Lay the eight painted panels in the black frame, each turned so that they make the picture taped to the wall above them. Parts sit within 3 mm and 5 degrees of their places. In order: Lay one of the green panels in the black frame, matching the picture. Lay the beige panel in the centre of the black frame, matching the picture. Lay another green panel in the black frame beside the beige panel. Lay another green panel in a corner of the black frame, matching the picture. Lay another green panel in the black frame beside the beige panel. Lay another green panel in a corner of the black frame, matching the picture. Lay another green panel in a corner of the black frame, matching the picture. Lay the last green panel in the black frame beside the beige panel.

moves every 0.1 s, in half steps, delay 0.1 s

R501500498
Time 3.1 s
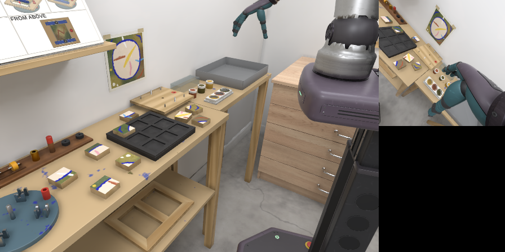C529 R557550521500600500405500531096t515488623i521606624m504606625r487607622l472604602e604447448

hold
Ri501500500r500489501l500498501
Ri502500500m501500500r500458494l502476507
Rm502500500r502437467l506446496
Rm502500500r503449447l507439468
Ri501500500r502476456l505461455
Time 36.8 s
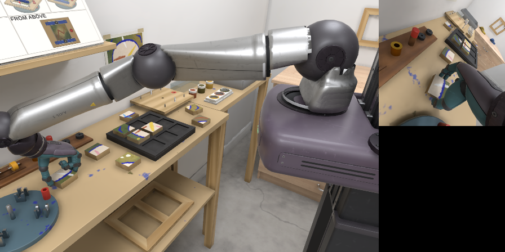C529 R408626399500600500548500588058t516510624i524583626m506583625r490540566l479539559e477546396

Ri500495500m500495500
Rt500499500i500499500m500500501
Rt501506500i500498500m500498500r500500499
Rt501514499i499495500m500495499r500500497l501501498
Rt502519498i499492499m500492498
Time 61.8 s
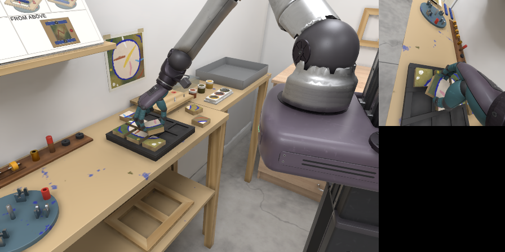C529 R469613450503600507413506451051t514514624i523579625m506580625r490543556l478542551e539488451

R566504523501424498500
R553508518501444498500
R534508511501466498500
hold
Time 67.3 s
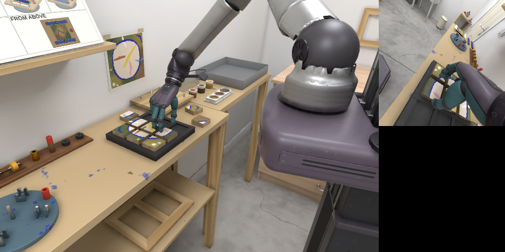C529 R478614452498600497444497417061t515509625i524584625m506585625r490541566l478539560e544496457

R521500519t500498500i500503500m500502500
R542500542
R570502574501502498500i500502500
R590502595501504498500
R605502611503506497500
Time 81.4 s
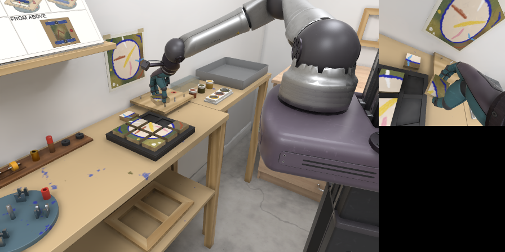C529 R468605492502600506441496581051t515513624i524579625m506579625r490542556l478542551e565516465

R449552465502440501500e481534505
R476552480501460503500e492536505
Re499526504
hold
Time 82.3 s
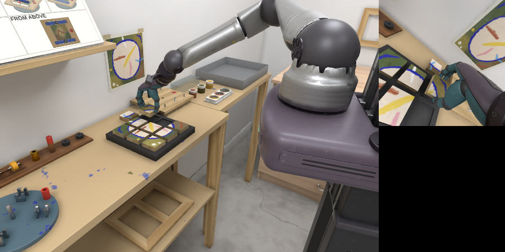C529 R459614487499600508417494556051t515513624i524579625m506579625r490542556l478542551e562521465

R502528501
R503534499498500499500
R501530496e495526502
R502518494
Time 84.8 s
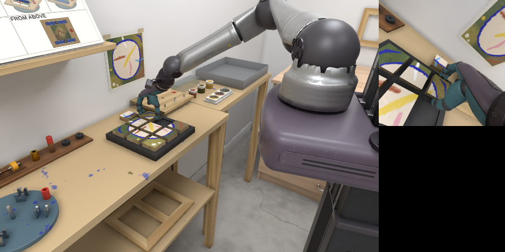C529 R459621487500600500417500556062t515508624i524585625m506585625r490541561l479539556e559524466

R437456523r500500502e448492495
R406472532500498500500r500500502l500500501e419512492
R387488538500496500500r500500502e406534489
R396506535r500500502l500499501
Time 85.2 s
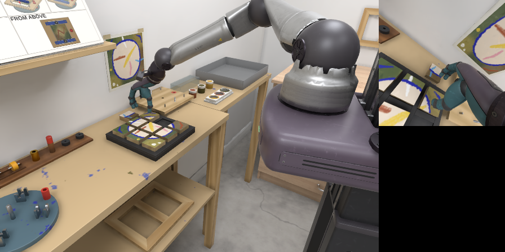C529 R449616491501600500417501556062t515508624i524585625m506585625r490540564l478540558e553522465

R423522526
R456528515r500500501
Rl501500501
hold
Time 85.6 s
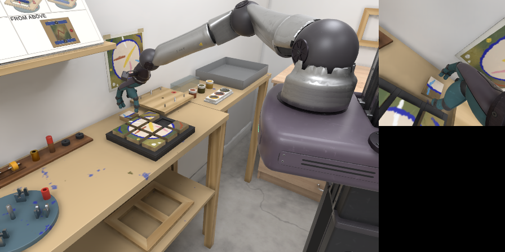C529 R437619495501600500416501555062t515508624i524585625m506585625r490540566l478539559e540528463

hold
hold
R501500498
hold
R501508498
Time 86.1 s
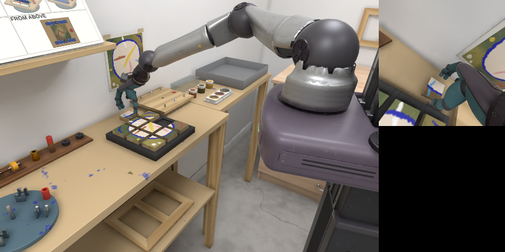C529 R437620495500600500417500555062t515508624i524585625m506585625r490540566l479539560e539530463

R501524498502498501500
R503534499
R503536499
R501526498
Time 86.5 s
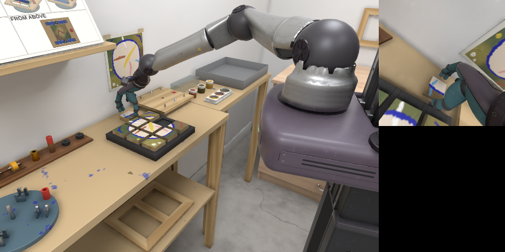C529 R437624495500600500416500554062t515508624i524585625m506585625r490540566l479539560e539531463

hold
R501506496
hold
Rt499500500
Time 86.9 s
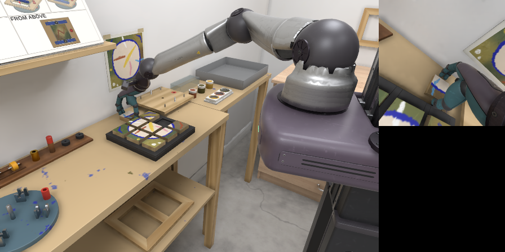C529 R437626495500600501416500554062t515508624i524585625m506585625r490540566l479539560e538534463

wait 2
R501498498
Rt500505500i500495500m500495500
hold
Ri500495500m500495500
Rt500504500i500495500m500495500
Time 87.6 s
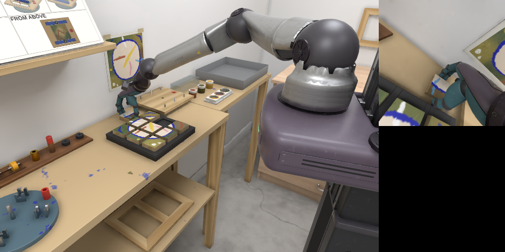C529 R437626495500600501416500554055t515512624i524582625m506582626r490540566l479539560e538534463

Rt500501500i500499500m500499500
Rt501508499i500497499m500497499r500500499l500500499
Rt501515498i499495499m500495498r500500497l500500497
Rt501518498i499492499m500492498
R503482499r500500497l501500497
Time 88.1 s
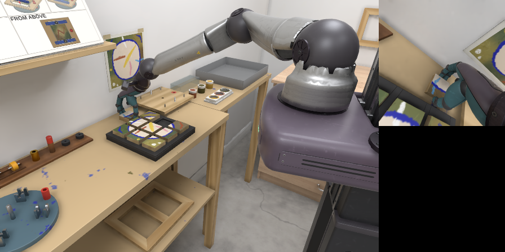C529 R437626495500600501416500554052t515514624i524580625m506580625r490540564l479539558e538534463

R503456497t501518497i499490499m500490498r500500497l501501497
R520430486
R552418465r500500497l500500498e562426511
R590428445r500500497l500500498e594418513
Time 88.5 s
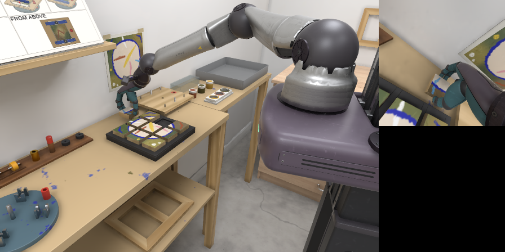C529 R438620495500600501416500554051t515514624i524580625m507580625r490540561l479540555e539530463

R621452425e614424510
R639476412r500501497l500501498e624442505
R648492405e633458500
R648498407498492499500e633468494
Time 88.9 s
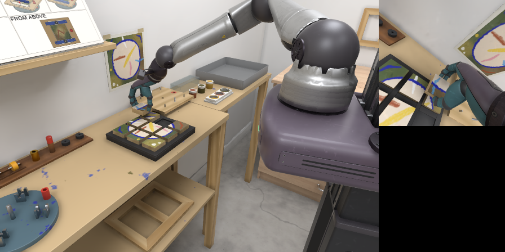C529 R455613484500600501416499554051t515514624i524580625m507580625r490541558l479541552e555518465

R642498411498480499500r500501499l500501499e624468486
R630500420499460497500e599442476
R614502428498438495500e542394465
R594506440498426493500r499501499e449340448
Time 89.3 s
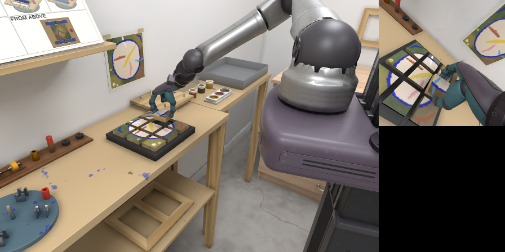C529 R477613471500600501410500544051t515514624i524580625m507580625r490542556l478542551e575513463

R571502461500432496500e370318432
R550494481503442499500e340338427
R540486492504450501500e356384433
R534488494503450499500
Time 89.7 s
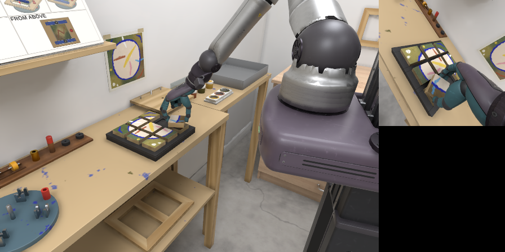C529 R488614464503600502400502509051t515514624i524580625m507580625r490542556l478542551e564490455

R515492506503436497500
R494496521504420495500
R467498536504406495500
R450500545504400495500
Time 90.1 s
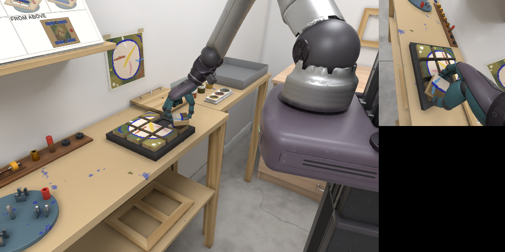C529 R489612466502600505403503475051t515514624i524580625m507580625r490542556l478542551e546481448

R440500550504402495500
R437502551506408496500
R443504547506426496500
R453508538503444497500
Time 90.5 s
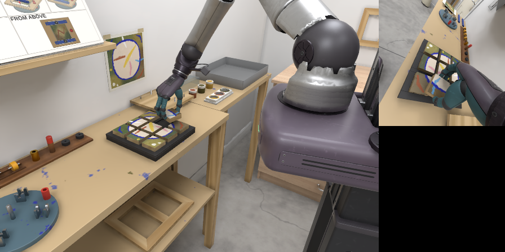C529 R480613474500600508429506430051t515514624i524580625m507580625r490542556l478542551e532489449

R470506523503466499500
R483504511
hold
Rt500518497i500491499r500501500
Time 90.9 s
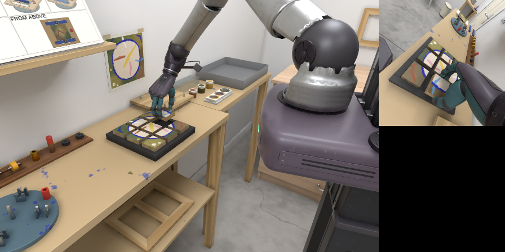C529 R475614478500600509444508418051t515514624i524580625m507580625r490542556l478542551e525497450

hold
hold
R503516499e491512501
R503530499
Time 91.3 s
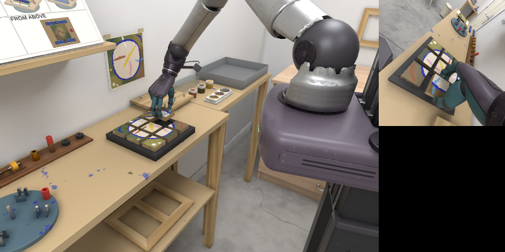C529 R475614478500600510444508418051t514514624i524580625m507580625r490543556l478542551e525497450

R503536499
R503530499
R503518497
R506510496
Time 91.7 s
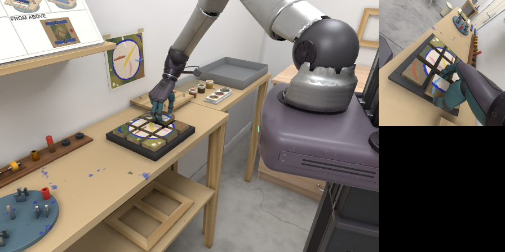C529 R475619478500600510444508418051t514514624i524580625m507580625r490543556l478542551e524500451

R504506495499502497500
R501504496498502495500
R498502499497502492500
R497502501497500492500
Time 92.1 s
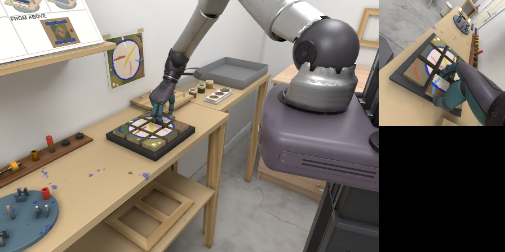C529 R475621478501600509443508418051t514514624i524580625m507580625r490543556l478542551e523502451

Rt502518497m499491498
hold
hold
hold
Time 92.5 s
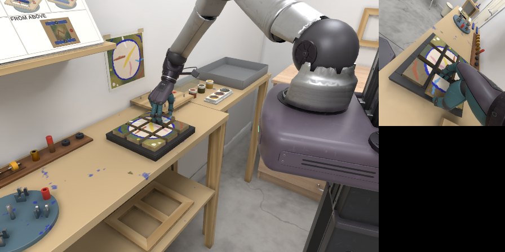C529 R475621478504600507444508418051t515514624i524580625m506580625r490543556l478542551e521503451

Rt501513499i499493500m500493499
Rt500505500i500498500m500498500
Rt500499500i500501500m500501500
Rt500497500i500503500m500503500
Rt500496500i500504500m500504500
hold
Rr500499502l500499501
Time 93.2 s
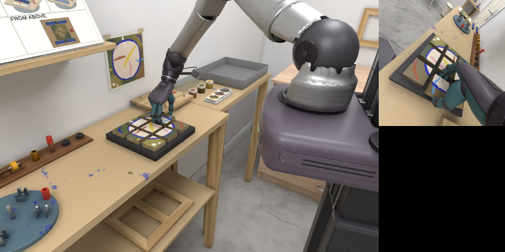C529 R475621478504600507444508418057t515511624i524583625m506583625r490543556l478542551e521503451

Rr500500503l500500503
R501498498497500501500r500500503
R502496501488500508500r500500502l500500502
R505494504477500515500
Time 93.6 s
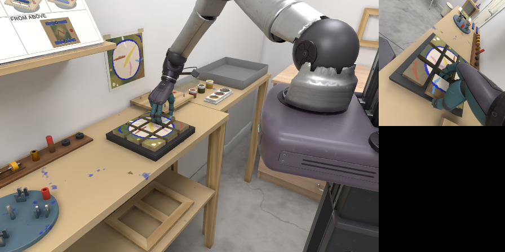C529 R475621478504600507444508418061t515509624i524584625m506584625r490543559l478541553e521503451

R506492507469500520500r500500502l500500502
R506490507466502521500r500500502l501498503
R503492499475502516500r500497504l501498503
R496494488r500498504l501499503
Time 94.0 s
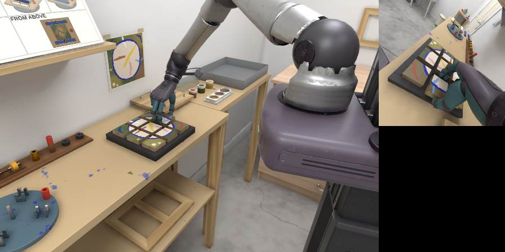C529 R475620479495600494443492418061t515509624i524584625m506584625r490542561l478541556e526510455

R491498479l501499502
R489498479r500500502l500500502
R491494484l500500501
R497488490502500501500r500500501
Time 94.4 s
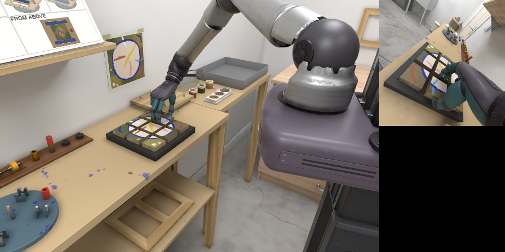C529 R474620477491599487443485419061t515509624i524584625m506584625r490540565l479539559e528512457

R501472496511500494500
R504460500520500486500
R504462501520500486500
R503474499514500491500
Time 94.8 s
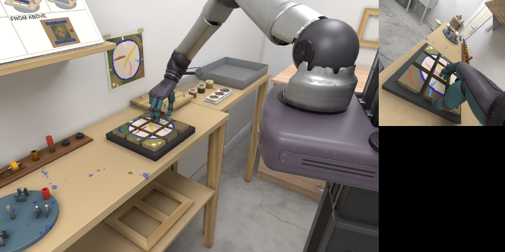C529 R474617476494599491443489419061t515508624i524584625m506584625r490540566l478539559e527507455

R503488499
hold
hold
hold
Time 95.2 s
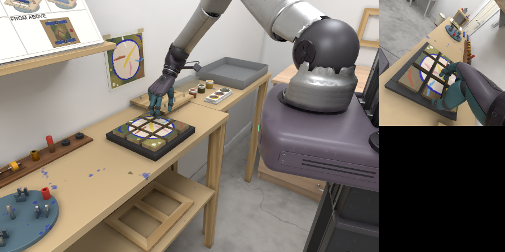C529 R474614477498600497443497418061t515508624i524584625m506584625r490540566l478539559e526502453

R501476496500508500500t500497500i499504500m500504500
R506454496500520500500
R526434489500538500500e534418474
R551430479501554498500i500501500
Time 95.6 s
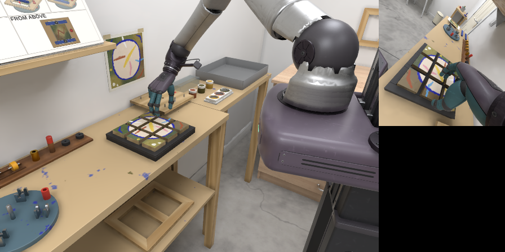C529 R474610477498600497438497421067t515506624i523588625m507588625r490540566l478539559e527499452

R577440468501568498500
R592452463501578498500
R599466459501584498500
R602472458501588498500
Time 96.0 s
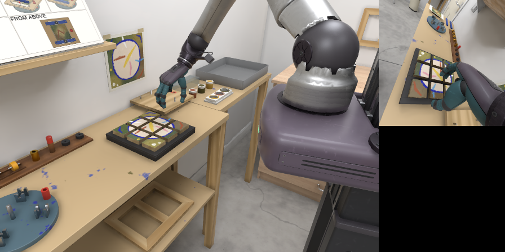C529 R485601472498600499415497448068t515505624i523588625m507588625r490540566l478539559e536483447

R603476456501588496500
R605476457501586496500
R605476455500580496500e591436447
R605476457499572497500e585446447
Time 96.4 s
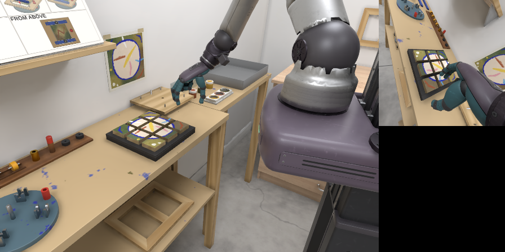C529 R500597466499600500400499493068t515505624i523588625m507588625r490540566l478539559e551470439

R595480460499558497500
R578484466499542497500
R552490477499526497500
hold
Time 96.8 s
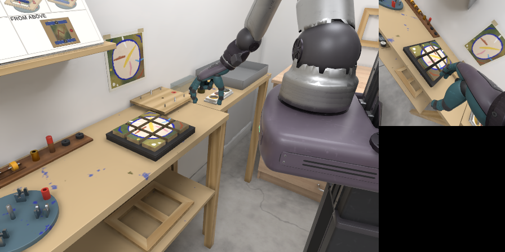C529 R515594460500600500403500523068t515505624i523588625m507588625r490540566l478539559e563462432

hold
hold
hold
hold
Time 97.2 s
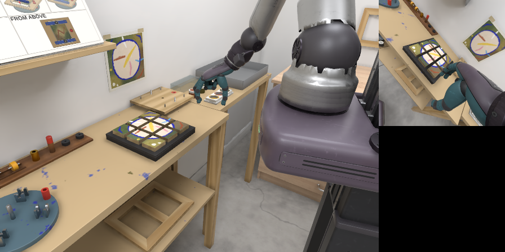C529 R517594460500600500404500527068t515505624i523588625m507588625r490540566l478539559e565461430

hold
hold
hold
hold
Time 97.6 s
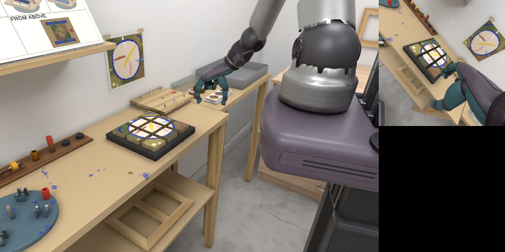C529 R517594460500600500404501527068t515505624i523588625m507588625r490540566l478539559e565461430

hold
hold
hold
hold
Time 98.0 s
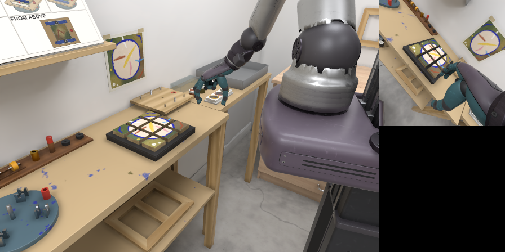C529 R517594460500600500404501527068t515505624i523588625m507588625r490540566l478539559e565461430

done
